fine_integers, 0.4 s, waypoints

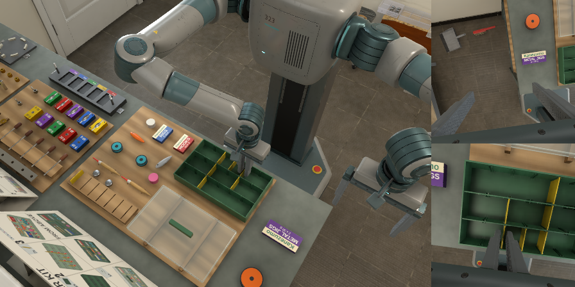R 435 68 42, 0 0 -100, 1 -100 0, 13. L 494 422 258, 0 0 -100, 0 -100 0, 128. Base. Camera 975 352 1053, -46 -34 -82, -57 82 -1
43547,6797,4228,31383,136,-13,1291,49355,42194,25844,31408,-2,-33,12800,0,0,0

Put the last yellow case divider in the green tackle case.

43628,6691,5769,31377,136,-25,1388,49353,42201,25840,31417,-1,-18,12800,8,6,5
